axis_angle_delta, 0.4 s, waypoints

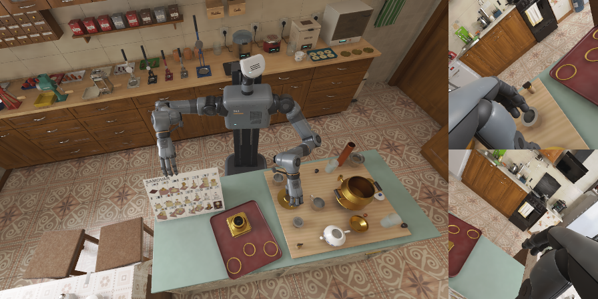R 503 -369 426, 18 3 -98, 97 18 18, 96, tips 17 -13 122, 29 106 123, 6 107 125, -18 107 121. L 573 209 175, 3 1 -100, -98 -21 -3, 49, tips 17 -11 124, 26 -76 125, 6 -78 125, -15 -79 121. Base. Camera 1032 -49 1238, -60 -8 -80, -3 100 -8

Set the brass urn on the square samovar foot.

right position: 0.0 0.0 0.0; rotation: -0.91 -0.25 -0.34 0.1; thumb: 0.0 0.0 0.0; index: 0.0 0.0 0.0; middle: 0.0 0.0 0.0; ring: 0.0 0.0 0.0
left position: -4.5 14.8 3.7; rotation: -0.01 0.04 1.00 19.4; gripper: 4.7; thumb: 0.0 -0.3 0.0; index: 0.0 -0.2 0.0; middle: 0.0 0.0 0.0; ring: 0.0 0.0 0.0
